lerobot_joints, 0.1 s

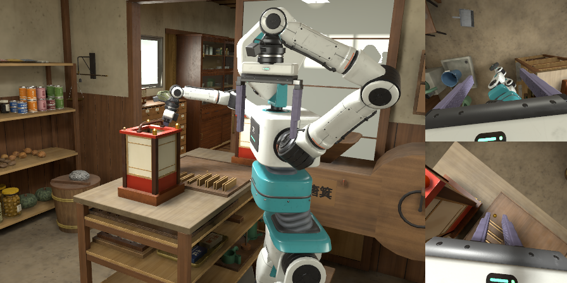R joints 123 70 -115 83 97 -80 13, 533 -484 195, 30 0 -95, -1 -100 0, 32. L joints 38 143 -1 104 -33 115 -111, 179 399 431, 0 0 -100, 87 -50 0, 128. Torso joints 395. Base. Camera 350 1308 604, -4 -97 -22, -100 4 3
{"right_j1.pos": 122.9, "right_j2.pos": 69.5, "right_j3.pos": -115.1, "right_j4.pos": 83.2, "right_j5.pos": 96.6, "right_j6.pos": -80.0, "right_j7.pos": 12.5, "right_grip.pos": 25, "left_j1.pos": 37.6, "left_j2.pos": 142.8, "left_j3.pos": -1.2, "left_j4.pos": 104.4, "left_j5.pos": -32.6, "left_j6.pos": 114.9, "left_j7.pos": -111.4, "left_grip.pos": 100, "t1.pos": 395.4, "forward.pos": 0.0, "left.pos": 0.0, "turn_left.pos": 0.0}

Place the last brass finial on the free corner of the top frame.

{"right_j1.pos": 120.2, "right_j2.pos": 70.9, "right_j3.pos": -119.7, "right_j4.pos": 85.6, "right_j5.pos": 95.5, "right_j6.pos": -72.4, "right_j7.pos": 13.4, "right_grip.pos": 25, "left_j1.pos": 37.4, "left_j2.pos": 142.9, "left_j3.pos": -1.1, "left_j4.pos": 104.3, "left_j5.pos": -32.6, "left_j6.pos": 115.0, "left_j7.pos": -111.5, "left_grip.pos": 100, "t1.pos": 394.5, "forward.pos": 0.0, "left.pos": 0.0, "turn_left.pos": 0.0}
